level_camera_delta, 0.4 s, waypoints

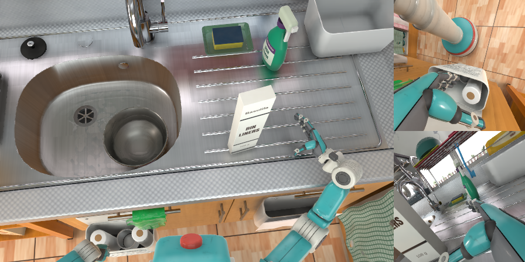R 243 857 347, -98 7 18, 18 0 98, 63, tips 10 -25 70, 14 87 70, 2 88 71, -8 88 69, -21 83 54. L -325 1176 82, -59 76 27, -76 -64 16, 63, tips 10 8 81, 14 -69 82, 3 -70 83, -8 -70 80, -18 -69 68. Camera 1676, 0 92 38, 100 0 0

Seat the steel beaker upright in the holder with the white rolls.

done
